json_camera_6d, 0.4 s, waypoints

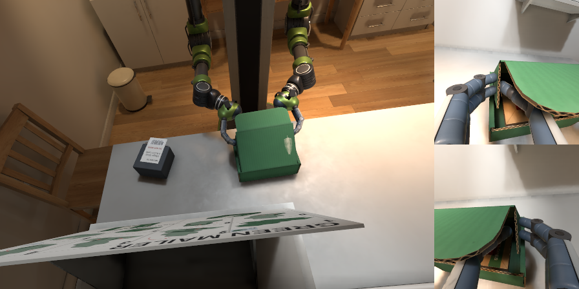R 85 -21 817, 34 89 -30, -94 35 -2, 11, tips 0 0 141, 12 29 147, -12 28 146. L 247 -47 810, -7 96 -28, -99 -4 10, 0, tips 0 -6 141, 12 -23 146, -12 -23 145. Base. Camera 806, -12 -54 -83
{"right": {"position": [0.085, -0.021, 0.817], "rotation": [-0.088, -0.293, -0.952, -0.936, 0.352, -0.021], "gripper": 0.011, "thumb": [0.000, 0.000, 0.141], "index": [0.012, 0.029, 0.147], "middle": [-0.012, 0.028, 0.146]}, "left": {"position": [0.247, -0.047, 0.810], "rotation": [-0.089, -0.290, -0.953, -0.994, -0.039, 0.104], "gripper": 0.000, "thumb": [0.000, -0.006, 0.141], "index": [0.012, -0.023, 0.146], "middle": [-0.012, -0.023, 0.145]}, "base": [0.000, 0.000, 0.000]}

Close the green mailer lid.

{"right": {"position": [0.076, -0.034, 0.828], "rotation": [-0.088, -0.292, -0.952, -0.936, 0.351, -0.021], "gripper": 0.056, "thumb": [0.000, -0.033, 0.145], "index": [0.012, 0.038, 0.146], "middle": [-0.012, 0.040, 0.147]}, "left": {"position": [0.246, -0.046, 0.811], "rotation": [-0.087, -0.288, -0.954, -0.994, -0.042, 0.104], "gripper": 0.000, "thumb": [0.000, -0.011, 0.138], "index": [0.012, -0.015, 0.143], "middle": [-0.012, -0.019, 0.144]}, "base": [0.000, 0.000, -0.001]}
